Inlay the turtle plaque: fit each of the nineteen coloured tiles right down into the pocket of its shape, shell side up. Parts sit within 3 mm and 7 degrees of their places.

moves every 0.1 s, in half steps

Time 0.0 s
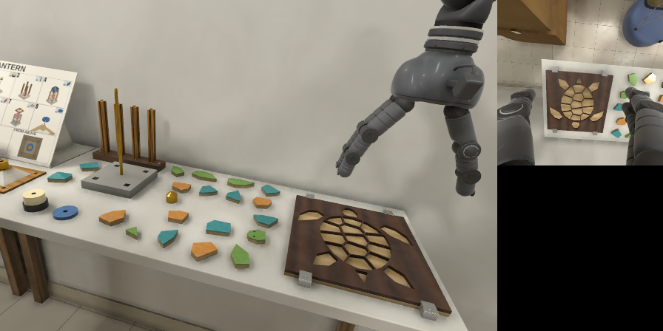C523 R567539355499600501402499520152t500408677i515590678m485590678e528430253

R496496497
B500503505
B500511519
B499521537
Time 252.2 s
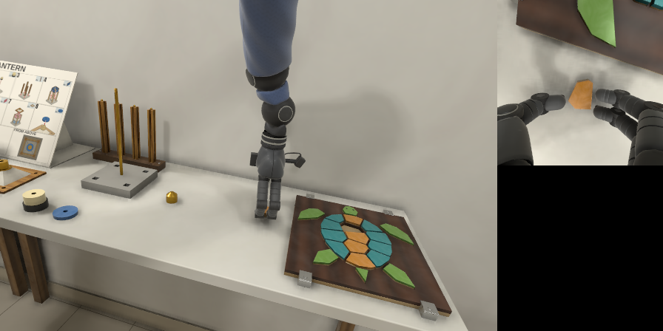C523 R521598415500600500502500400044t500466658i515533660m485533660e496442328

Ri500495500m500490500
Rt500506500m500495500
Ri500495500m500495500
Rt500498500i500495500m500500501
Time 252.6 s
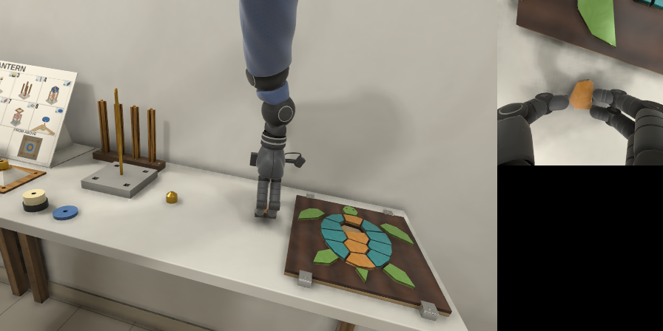C523 R521598415500600500502500400033t500471658i515528660m485527660e496442328

Ri500499500
Rt500500499m500499499
Rt500504499i500499499m500496498
hold
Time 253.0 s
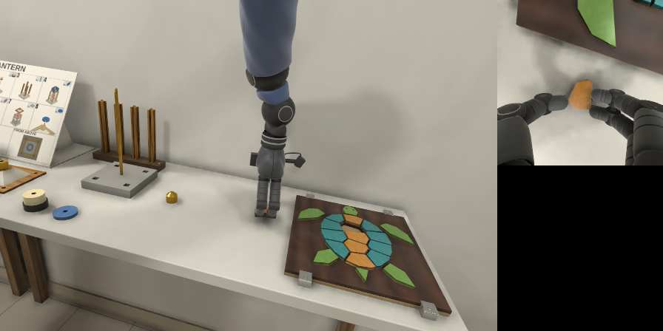C523 R521598415500600500502500400033t500471658i515526660m485526660e496442328

Rt500501500i500500501m500500501
Rt500502500i500499500m500498500
Rt500503499i500498499m500497499
hold
Rt500504499i500497499
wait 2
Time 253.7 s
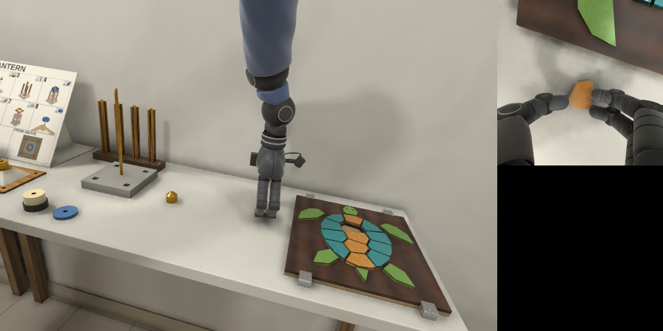C523 R521598415500600500502500400032t500471659i515526660m485526660e496442328

R497484499
R501468497
R519450493
R540442487
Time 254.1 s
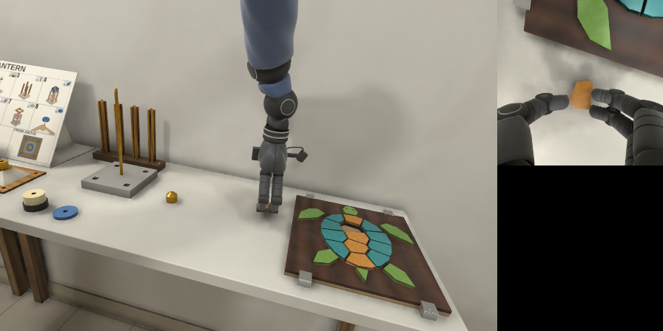C523 R523593415500600500502500400032t500471659i515526660m485526660e495439326

R574454477
R604472471500502500500
R620490468
R623496469
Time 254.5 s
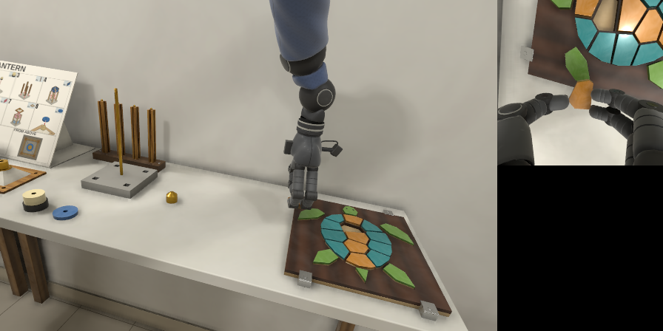C523 R543587410499600501501501400032t500471659i515526660m485526660e496439324

R622498467
R616496468
R600502471
R578512477
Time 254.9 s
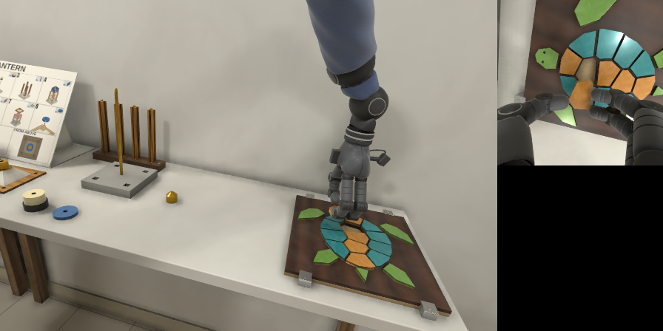C523 R566587404499600500501500400032t500471659i515526660m485526660e499446326

R546522484
R519522493
R503514496
hold
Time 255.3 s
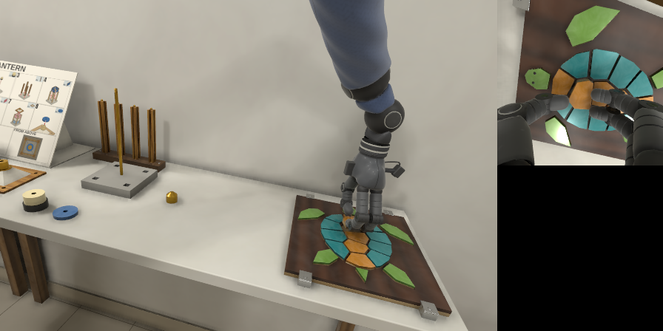C523 R575592402499600500501500400032t500471659i515526660m485526660e501451328

hold
R496494497
hold
R496500497
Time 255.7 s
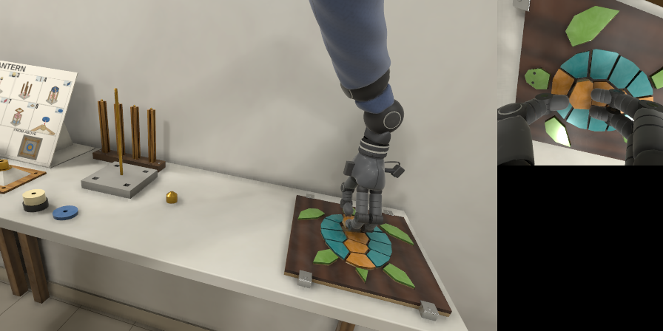C523 R575592402500600500501500400032t500471659i515526660m485526660e501451327

R497502499t500504498i500498500
R497504499500498500500
R496506497
R496506497
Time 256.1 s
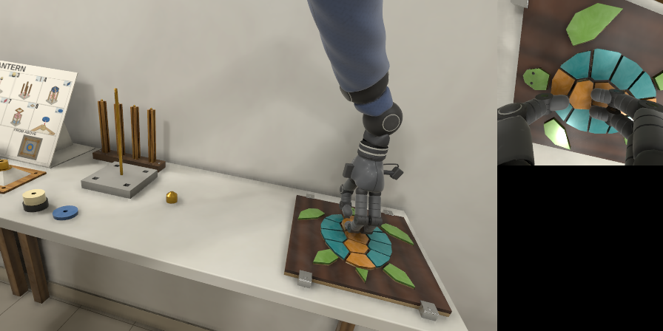C523 R575594402500600500502500400032t500471659i515526660m485526660e501452328

R496504497
hold
hold
hold
Rt500502499i500499500m500498499
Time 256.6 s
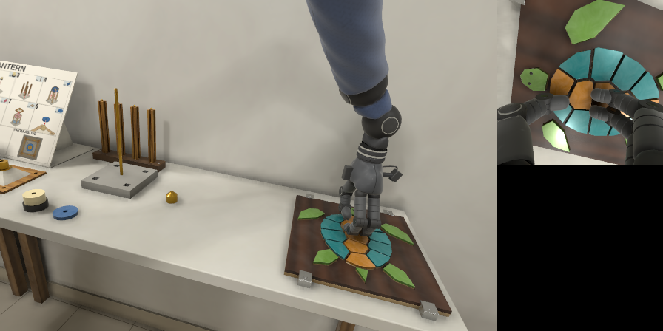C523 R575595402500600500502500400032t500471659i515526661m485526660e501453328

Rt500500501i500499500m500499500
Rt500498500i500502500m500502500
Rt500497500i500503500m500503500
Ri500505500m500504500
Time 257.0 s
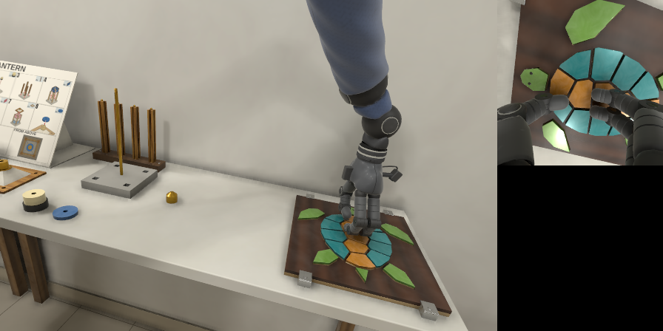C523 R575595402500600500502500400035t500470659i515527661m485527660e501453328

Ri500503500
hold
hold
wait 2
R499480498
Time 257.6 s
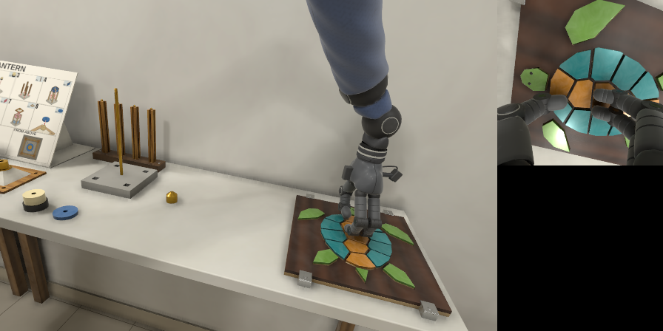C523 R575595402500600500502500400039t500468659i515530661m485530660e501453328

R499464498
R496454497
R496456495
R496472497
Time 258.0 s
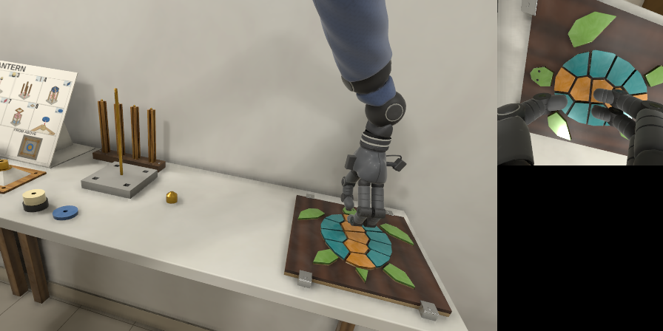C523 R575589402500600501502501400039t500468659i515530661m485530660e500448327

hold
R499498498
hold
R496492497t500497500i500503500m500503500
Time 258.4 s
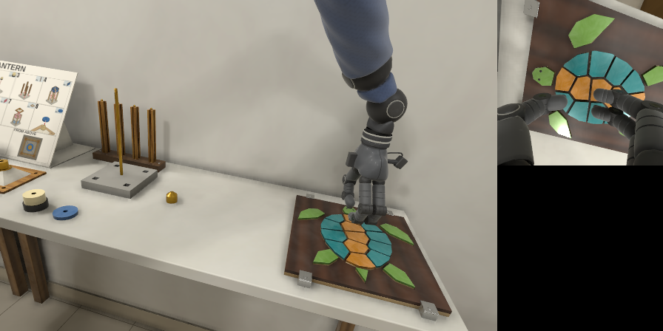C523 R575587402500600500502500400039t500468659i515530661m485530660e499448327

R496478495t500493505i500511510m500512510
R497464495t500486515i500518517m500519517
R495452489t500477517i500517514m500518514
R494446483i500511506
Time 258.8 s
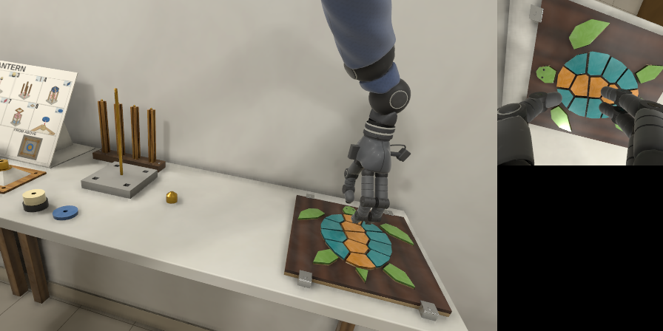C523 R575581401500600500502500400072t500454672i515547676m485548675e498444325

R495440476i500508502m500507502
R493436468t500497500
R490434456m500504501
R487432446
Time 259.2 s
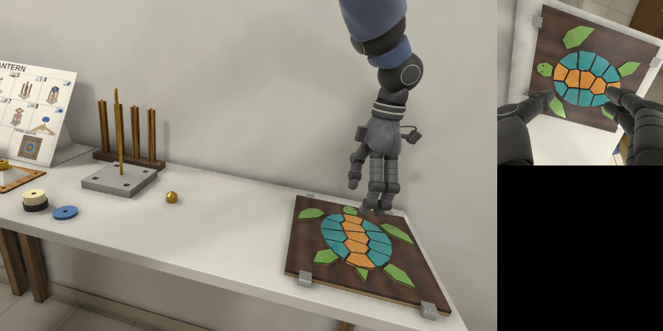C523 R574568394500600501502501400089t500443677i515555678m485555678e495434318

R485434438
R485438432
R485444429
R485450429
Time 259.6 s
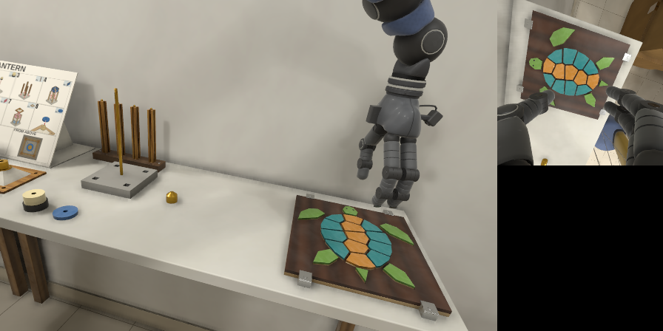C523 R571556381500600501502501400090t500443676i515555678m485556678e491422305

R485456434
R488464444
R492478466
R494492487
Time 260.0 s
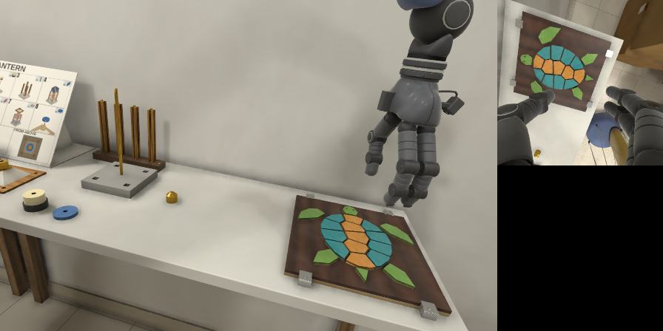C523 R569549370500600501502501400090t500443676i515555678m485556678e487415297

hold
R499498498500502500500
hold
hold
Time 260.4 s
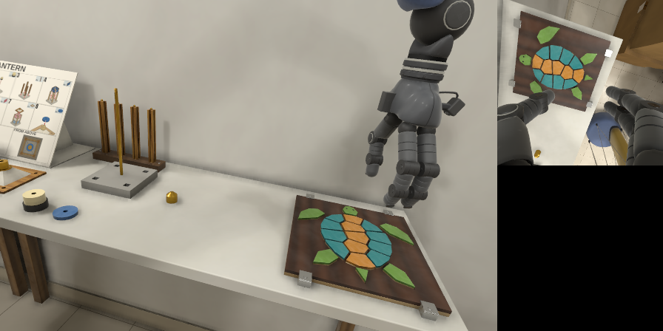C523 R569549370500600501501501400090t500443676i515555678m485556678e487415296

hold
hold
R498496501
hold
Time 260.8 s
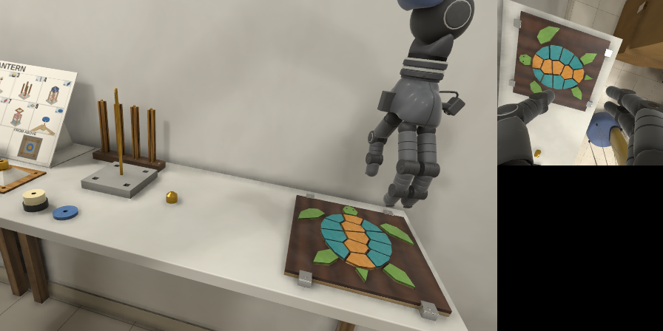C523 R569549370500600501501501400090t500443676i515555678m485556678e487415297

hold
R496496497
hold
hold
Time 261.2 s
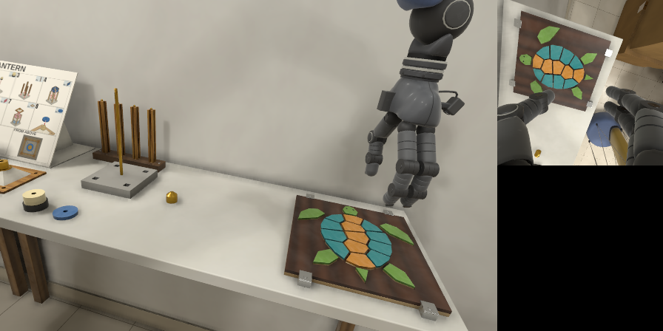C523 R568549370500600501501501400090t500443676i515555678m485556678e487415297

hold
hold
hold
hold
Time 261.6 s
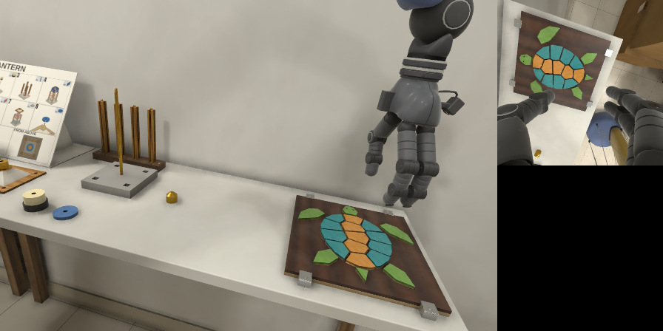C523 R569549370500600501501501400090t500443676i515555678m485556678e487415297

done
